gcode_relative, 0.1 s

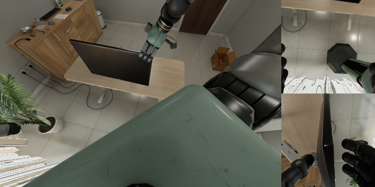R 444 -279 1300, 31 26 -91, -67 74 -1, 44, tips 0 -32 145, 23 30 146, 0 30 146, -23 30 146. L 273 172 1499, 29 -30 -91, -70 -71 1, 126, tips 0 76 145, 23 -74 147, 0 -74 147, -23 -74 147. Camera 107 -35 1636, 39 -25 -88, -53 -85 0

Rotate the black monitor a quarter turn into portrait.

T1 G91 G1 X0.8 Y1.7 Z-3.4 A0.0 B0.0 C0.0 S37.9
T1 M100 (thumb) 0.0 -6.8 0.0
T1 M100 (index) 0.0 6.6 0.0
T1 M100 (middle) 0.0 6.6 0.0
T1 M100 (ring) 0.0 6.6 0.0
